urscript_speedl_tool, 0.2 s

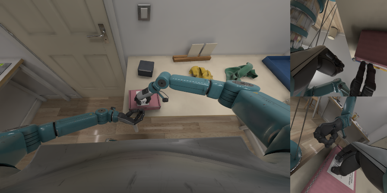R -11 563 282, 0 100 0, -100 0 -9, 28, tips 16 26 125, 21 68 126, 4 68 125. L -18 536 211, 83 -20 52, -54 -51 67, 0, tips 12 -41 123, 22 -47 125, 4 -51 126. Base. Camera 626, 0 86 50, 100 0 0

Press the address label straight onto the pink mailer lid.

speedl(in_tool([-0.004, -0.029, -0.098, 0.00, 0.00, 0.00]), a=5) # right
rq_move(110) # right
set_thumb([-0.002, -0.051, -0.002]) # right
set_index([0.000, 0.035, 0.000]) # right
set_middle([0.000, 0.035, 0.000]) # right
speedl(in_tool([-0.063, 0.076, -0.053, 0.15, 0.21, 0.10]), a=5) # left
rq_move(166) # left
set_thumb([0.000, 0.117, 0.005]) # left
set_index([0.005, -0.120, 0.010]) # left
set_middle([-0.005, -0.106, 0.005]) # left
set_base([0.000, 0.000, 0.00])
